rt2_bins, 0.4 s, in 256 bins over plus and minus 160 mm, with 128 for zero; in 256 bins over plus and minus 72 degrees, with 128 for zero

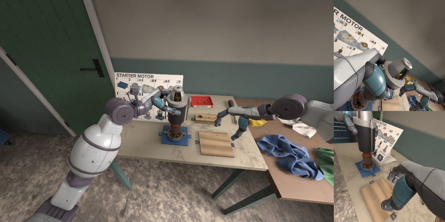R 614 -249 123, -18 25 -95, 83 56 -1, 76, tips 21 9 153, 34 106 155, 9 106 155. L 644 1 244, 4 -95 -31, -99 -7 8, 77, tips 12 -11 153, 32 -106 155, 8 -110 155. Base. Camera 208 8 610, 72 7 -69, 9 -100 0

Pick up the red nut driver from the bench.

0 128 128 128 128 128 128 91 128 128 128 128 128 128 128 128 128 129 128 118 128 128 128 122 128 128 128 128 128 128 128 128 128 128 128 128
